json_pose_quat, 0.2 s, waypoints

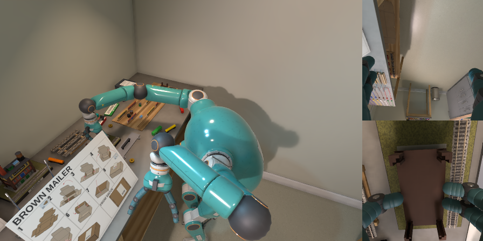R 619 -99 47, -1 1 -100, -92 39 2, 49, tips 0 -33 131, 12 33 133, -12 33 133. L 299 382 207, 12 47 -88, -96 27 1, 126, tips 0 75 145, 12 -74 147, -12 -74 147. Base. Camera 273 717 866, -9 -77 -63, -100 6 6
{"right": {"position": [0.619, -0.099, 0.047], "rotation": [0.002, 0.551, -0.834, -0.009], "gripper": 0.049, "thumb": [0.000, -0.033, 0.131], "index": [0.012, 0.033, 0.133], "middle": [-0.012, 0.033, 0.133]}, "left": {"position": [0.299, 0.382, 0.207], "rotation": [0.195, -0.586, 0.771, 0.154], "gripper": 0.126, "thumb": [0.000, 0.075, 0.145], "index": [0.012, -0.074, 0.147], "middle": [-0.012, -0.074, 0.147]}, "base": [0.000, 0.000, 0.000]}

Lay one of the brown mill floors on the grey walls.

{"right": {"position": [0.619, -0.099, 0.046], "rotation": [0.003, 0.551, -0.834, -0.010], "gripper": 0.034, "thumb": [0.000, -0.029, 0.132], "index": [0.012, 0.030, 0.134], "middle": [-0.012, 0.030, 0.134]}, "left": {"position": [0.299, 0.381, 0.207]}}
